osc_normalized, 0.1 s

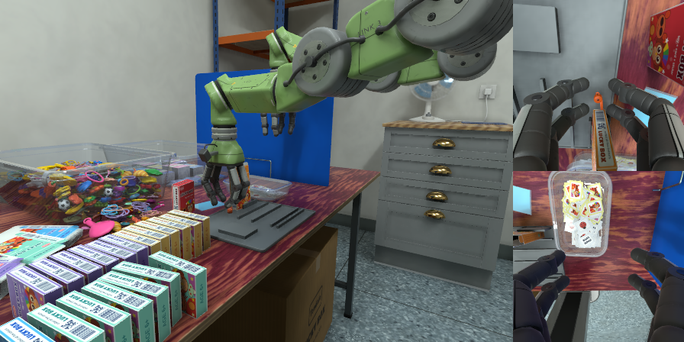R 551 -230 199, 0 1 -100, 1 -100 -1, 78, tips 18 -47 147, 18 47 147, -18 47 147, -18 -47 146. L 554 35 44, 0 -1 -100, 100 4 0, 22, tips 18 19 146, 18 -19 146, -18 -19 146, -18 19 146. Base. Camera 98 622 269, 52 -83 -20, -85 -53 1

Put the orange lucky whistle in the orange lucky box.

[0.000, 0.000, 0.000, 0.000, 0.000, 0.000, -0.24, 0.000, 0.000, 0.000, 0.000, 0.000, 0.000, 0.000, 0.000, 0.000, 0.000, 0.000, 0.000, 0.001, -0.003, -0.037, 0.012, -0.001, 0.046, 0.91, 0.000, 0.070, 0.024, 0.000, -0.103, 0.043, 0.000, -0.104, 0.043, 0.000, 0.103, 0.043, 0.000, 0.000, 0.000]
